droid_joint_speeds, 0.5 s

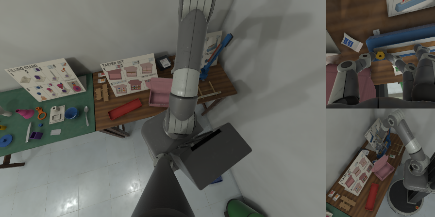R joints 36 43 -3 109 -4 33 69, 461 -319 104, 0 0 -100, -49 -87 0, 25, tips 0 -26 176, 30 94 176, 0 22 177, -30 94 177. Torso joints 888. Camera -12 128 911, 31 -19 -93, -51 -86 0

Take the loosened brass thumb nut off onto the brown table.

[-0.34, 0.05, -0.42, 0.00, 0.60, 0.07, 1.47, 0.92, 0.000, 0.014, -0.004, 0.000, 0.038, -0.023, 0.000, -0.020, -0.005, 0.000, 0.043, -0.027, 0.001]
